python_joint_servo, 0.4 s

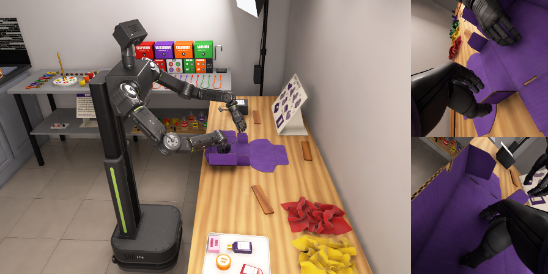R joints 43 22 -62 70 74 -52 -46, 526 -32 13, 1 1 -100, 24 97 1, 80, tips 13 -5 103, 17 86 105, 3 89 105, -11 85 102, -23 85 87. L joints 45 25 -43 67 68 -57 -67, 631 130 95, 33 5 -94, -19 98 -2, 30, tips 13 -18 105, 18 -60 105, 3 -61 105, -10 -62 102, -23 -63 92. Torso joints 856. Base. Camera 567 -1558 1037, -7 86 -51, 100 7 -3
right.servo_j([0.754, 0.383, -1.075, 1.230, 1.291, -0.912, -0.806])
right.gripper.move(0.080)
right.move_thumb(0.013, -0.005, 0.103)
right.move_index(0.017, 0.086, 0.105)
right.move_middle(0.003, 0.089, 0.105)
right.move_ring(-0.011, 0.085, 0.102)
right.move_little(-0.023, 0.085, 0.087)
left.servo_j([0.793, 0.429, -0.751, 1.178, 1.193, -1.003, -1.176])
left.gripper.move(0.030)
left.move_thumb(0.013, -0.018, 0.105)
left.move_index(0.018, -0.060, 0.105)
left.move_middle(0.003, -0.061, 0.105)
left.move_ring(-0.010, -0.062, 0.102)
left.move_little(-0.023, -0.063, 0.092)
torso.move(0.856)
base.move(0.000, 0.000, 0.000)

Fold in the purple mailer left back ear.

right.servo_j([0.752, 0.377, -1.081, 1.210, 1.293, -0.916, -0.819])
right.gripper.move(0.065)
right.move_thumb(0.009, -0.002, 0.104)
right.move_index(0.018, 0.086, 0.105)
right.move_middle(0.005, 0.076, 0.107)
right.move_ring(-0.011, 0.086, 0.102)
right.move_little(-0.023, 0.084, 0.088)
left.servo_j([0.863, 0.312, -0.744, 0.840, 1.338, -1.022, -1.593])
left.move_index(0.018, -0.061, 0.105)
left.move_little(-0.023, -0.062, 0.092)
